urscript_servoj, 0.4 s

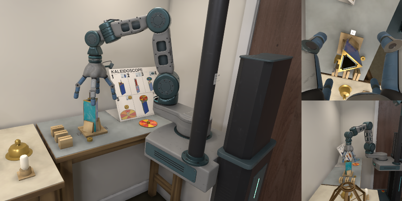R joints 1 -37 4 111 0 64 -105, 492 191 184, 0 0 -100, -78 63 0, 155, tips 0 -87 158, 88 0 158, 0 88 158, -88 0 158. Torso joints 547. Base. Camera -386 740 518, 65 -69 -32, -71 -70 7
servoj([0.0217, -0.6528, 0.0751, 1.9448, -0.0005, 1.1209, -1.8325])
rq_move(8)
set_thumb([0.000, -0.087, 0.158])
set_index([0.088, 0.000, 0.158])
set_middle([0.000, 0.088, 0.158])
set_ring([-0.088, 0.000, 0.158])
set_torso([0.547])
set_base([0.000, 0.000, 0.0000])

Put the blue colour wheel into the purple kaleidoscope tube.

servoj([0.0344, -0.6392, -0.0131, 1.8612, -0.0021, 1.2911, -1.8488])
rq_move(59)
set_thumb([0.000, -0.069, 0.158])
set_index([0.069, 0.000, 0.158])
set_middle([0.000, 0.071, 0.158])
set_ring([-0.069, 0.000, 0.158])
set_base([0.000, 0.000, 0.0001])
